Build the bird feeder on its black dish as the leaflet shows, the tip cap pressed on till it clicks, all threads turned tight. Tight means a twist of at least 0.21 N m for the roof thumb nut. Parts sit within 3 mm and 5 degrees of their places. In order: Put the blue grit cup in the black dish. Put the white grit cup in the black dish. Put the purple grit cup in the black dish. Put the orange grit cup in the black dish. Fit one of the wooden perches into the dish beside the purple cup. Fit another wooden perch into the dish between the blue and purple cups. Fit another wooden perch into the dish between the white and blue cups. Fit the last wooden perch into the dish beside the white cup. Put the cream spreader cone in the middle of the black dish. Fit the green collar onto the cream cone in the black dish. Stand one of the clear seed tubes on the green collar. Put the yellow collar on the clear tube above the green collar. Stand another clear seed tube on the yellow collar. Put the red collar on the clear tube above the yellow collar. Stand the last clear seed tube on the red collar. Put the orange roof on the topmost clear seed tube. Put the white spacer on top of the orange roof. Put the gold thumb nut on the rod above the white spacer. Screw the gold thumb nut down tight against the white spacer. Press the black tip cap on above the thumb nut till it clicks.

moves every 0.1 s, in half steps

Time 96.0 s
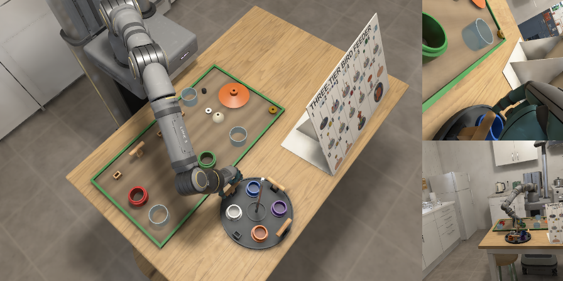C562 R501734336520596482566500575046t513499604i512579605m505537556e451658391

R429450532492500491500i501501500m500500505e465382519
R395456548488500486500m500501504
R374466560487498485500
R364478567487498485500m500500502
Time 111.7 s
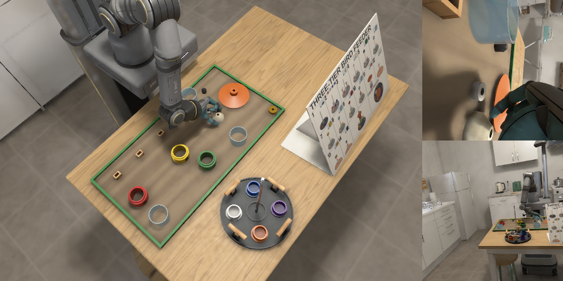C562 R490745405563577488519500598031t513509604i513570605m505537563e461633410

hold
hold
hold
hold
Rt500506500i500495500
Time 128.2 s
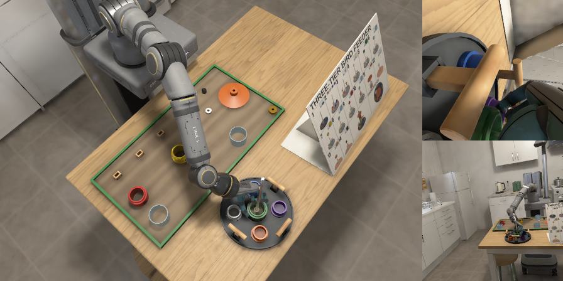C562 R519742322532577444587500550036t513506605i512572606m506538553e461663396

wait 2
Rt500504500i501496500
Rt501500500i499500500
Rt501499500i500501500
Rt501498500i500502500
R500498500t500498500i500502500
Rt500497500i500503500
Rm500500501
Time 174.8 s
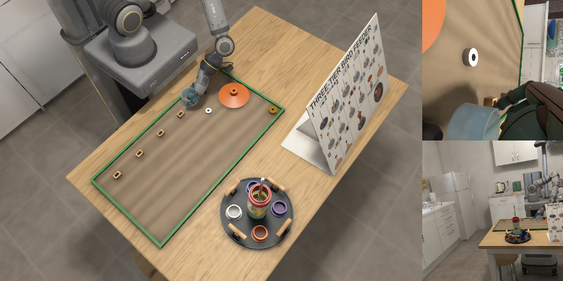C562 R465741425437577512481500402042t513502605i513576606m506536562e469642486

hold
Rt500504500i500496500
Rt500503500i500496500
Rt500503500i500496500
Rt500503500i500496500
Rt500501500i500499500
Rt500505500i500495500m500500498
Rt500507500i500493500m500500497
Rt500507500
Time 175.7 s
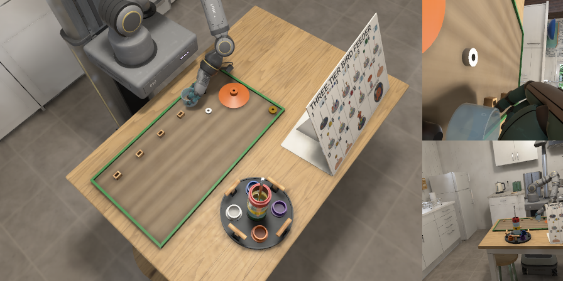C562 R465741425437577512481500402035t513506605i513571606m506536560e469642486

R499494498t500508500i500492500m500500497
R499482498m500500497
R509464482
R526442453m500500497
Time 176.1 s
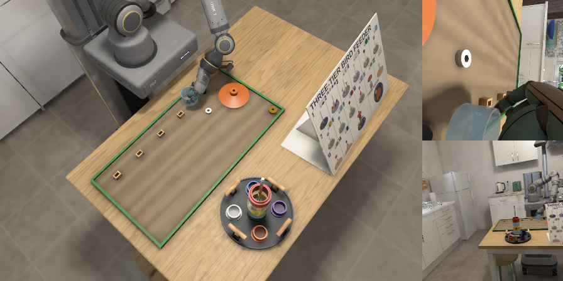C562 R466737424437577512481500402035t513506605i513571606m506536557e468641486

R540428424501498502500
R551422404501492502500
R555422397500482500500m500500498
R557422395500470500500
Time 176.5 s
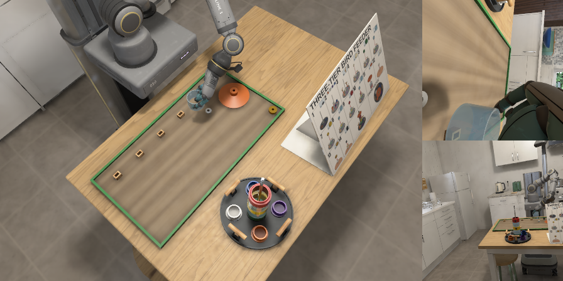C562 R474725409436577509486500401035t513506605i513571606m506537554e470636480

R557422395500462500500
R557424395498458501500m500501499
R557424395498458501500
R557424395498458501500
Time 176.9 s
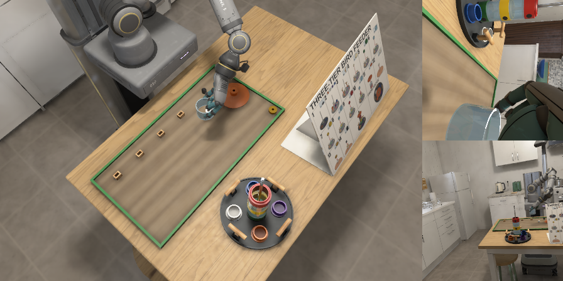C562 R484713393436576495509500400036t513506605i513571606m506537553e470632474

R557424395500456500500
R556424394499456498500
R557424395499456498500
R557424395499456498500
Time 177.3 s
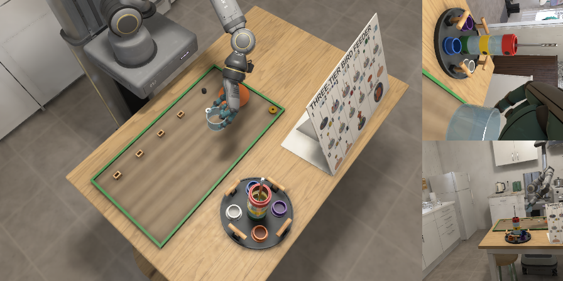C562 R493701376439577480532501405036t513506605i513571606m506537553e470628466

R557424395500456500500
R555422397500456500500
R555422397499456498500
R555420397499456498500
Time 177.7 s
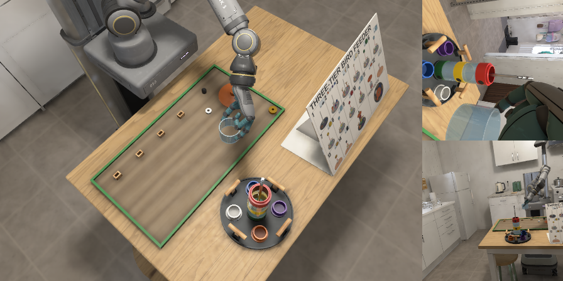C562 R502689359445577466553501415036t513506605i513571606m506537553e469623456

R555420397499456498500
R555420397499456498500
R552420396499456498500
R550422393499456498500
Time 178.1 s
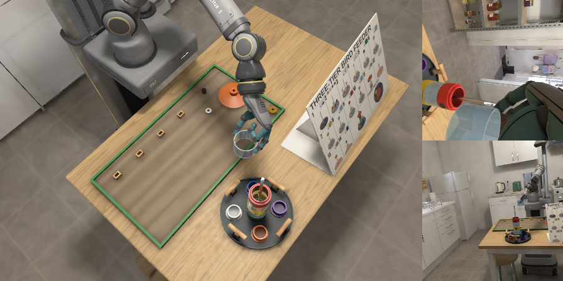C562 R512676342455576454572501430036t513506605i513571606m506537553e466621442

R547434385499458498500
R543454378499460498500
R533474392501468497500
R518490427501478497500
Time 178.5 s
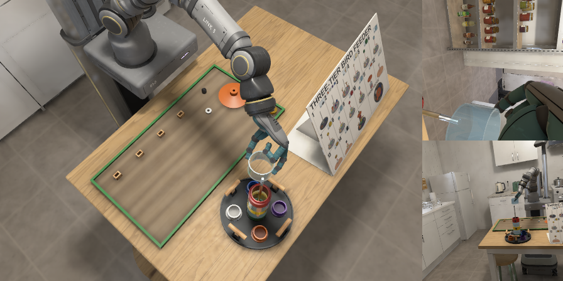C562 R519669324464576446584501446036t513506605i513571606m506537553e464624425

hold
hold
hold
hold
R503504501
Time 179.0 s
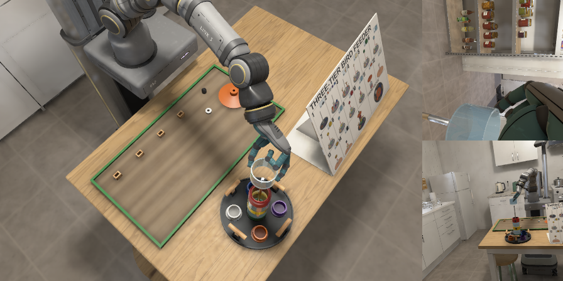C562 R519669321467576445586500449036t513506605i513571606m506537553e463626421

R504510502500500500500
R504530502
R501552502
R500578500
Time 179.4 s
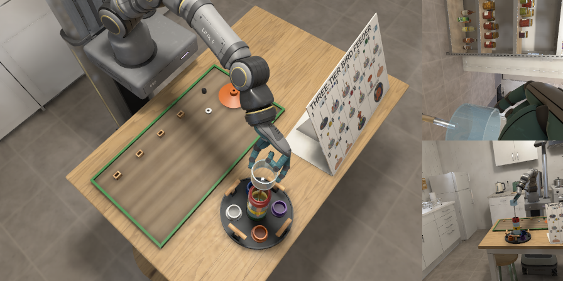C562 R520673322467576445586500449036t513506605i513571606m506537553e464627421

R500598500
R499614498
R497614499
R498594501t499508500
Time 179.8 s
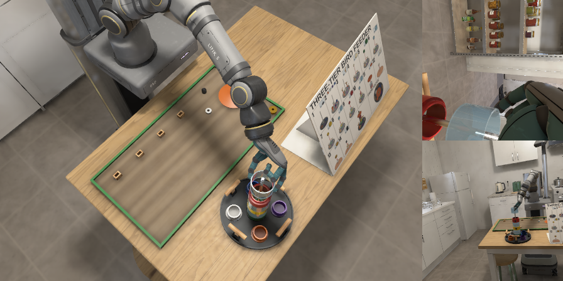C562 R520689322467576445586500449036t513506605i513571606m506537553e468631421

R498564501
R500538500
R500524500
R500518500
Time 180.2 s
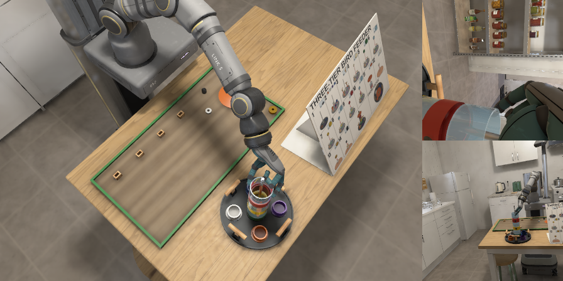C562 R520698322467576445586500449036t512506605i513571606m506537553e470634420

R500512500
R497508499
hold
hold
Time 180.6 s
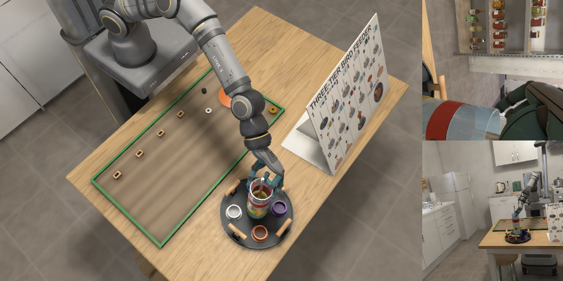C562 R520700322467576444586500449036t512506605i512571606m506537553e471635420

R500500500
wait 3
R499498498t501506500i501494500
Rt500502500i500498500
Rt500499500i500501500
Rt500499500i500501500
Rt500498500i500502500
Rt500497500i500502500
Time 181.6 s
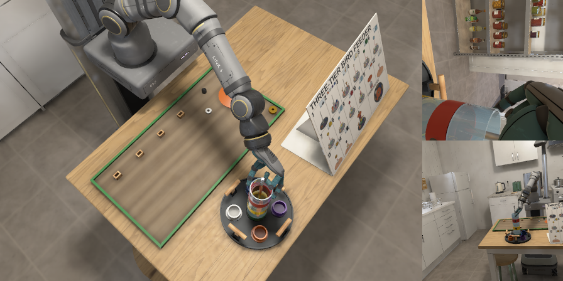C562 R520700322467576445586500449038t512504605i512573606m506537553e471635420

Rt500496500i500504500
R501496502i500504500m500499503
R503484508m500499506
R508474522500502500500t501499500i500502500m500499506
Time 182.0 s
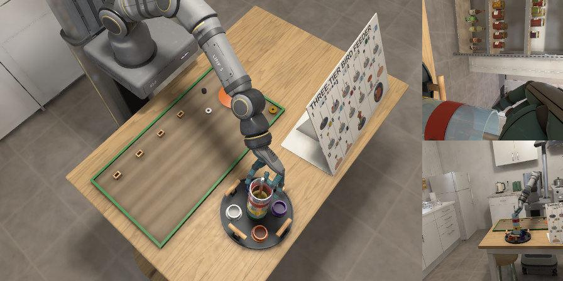C562 R520698322467576445586500449044t512500605i512577606m506536557e470635421

R506478559500508500500m500500505
R502488591500516500500m500500504
R499496583
R496498551500510500500
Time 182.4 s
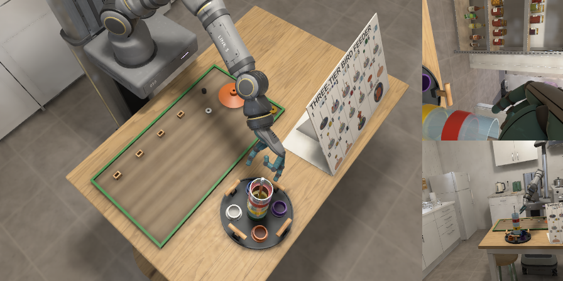C562 R521696334464576446583500444045t513500605i512578606m506536562e473631431

R497498517500506500500
hold
hold
R500500500
hold
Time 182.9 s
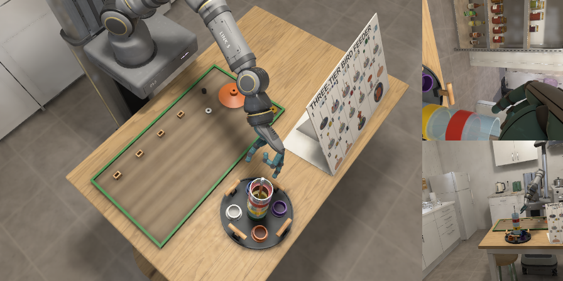C562 R520696336463576447582500442045t513500605i512578606m506536562e473631434

R495508525500504500500t500505500i500496500
R490520567500512500500t500510500i500490500
R486532609500520500500t500511500i500490500
R483538633500526500500t500510500i500490500e522520631
